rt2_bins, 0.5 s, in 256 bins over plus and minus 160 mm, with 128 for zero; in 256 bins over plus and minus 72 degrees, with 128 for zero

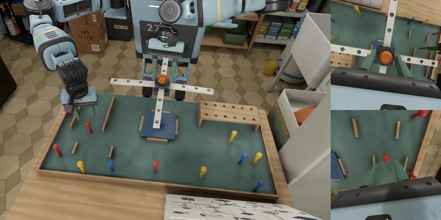R 543 -268 967, 0 0 -100, 26 -97 0, 42. L 470 6 1127, 41 -2 -91, -5 -100 0, 50. Base. Camera 1061 30 1630, -66 -1 -75, -8 99 7

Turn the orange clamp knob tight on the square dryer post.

0 128 128 128 128 128 128 158 127 128 129 128 138 181 139 128 128 128
